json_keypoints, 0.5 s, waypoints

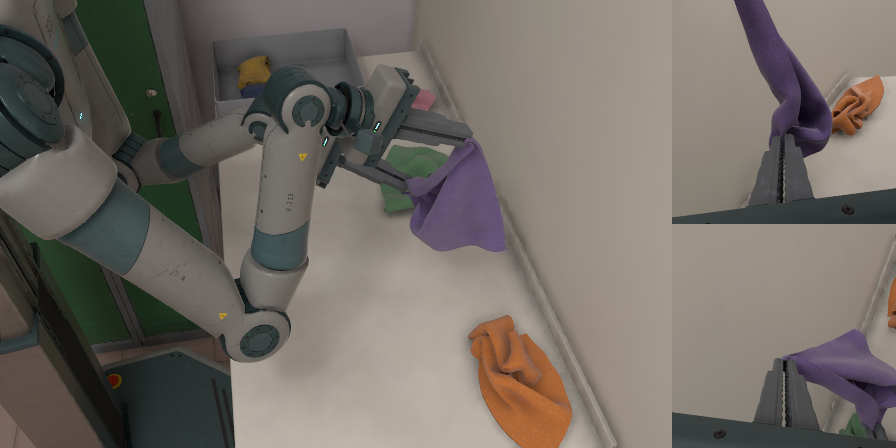R 634 -219 440, 90 0 -44, -44 0 -90, 4. L 606 -103 252, 79 -50 -36, -62 -64 -46, 4. Base. Camera 258 -855 1029, 20 65 -73, 95 -30 -1
{"right": {"points": [526.6, -219.2, 492.7, 639.7, -219.1, 450.8, 628.9, -219.1, 428.9]}, "left": {"points": [511.6, -42.3, 294.4, 598.7, -110.3, 246.1, 613.4, -95.0, 256.9]}, "base": [0.0, 0.0, 0.000]}

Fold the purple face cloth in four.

{"right": {"points": [533.0, -221.5, 481.2, 645.4, -221.4, 437.2, 633.1, -221.4, 413.7]}, "left": {"points": [521.6, -17.7, 343.9, 613.6, -59.8, 278.6, 625.7, -50.4, 292.7]}, "base": [0.0, -0.1, 0.000]}
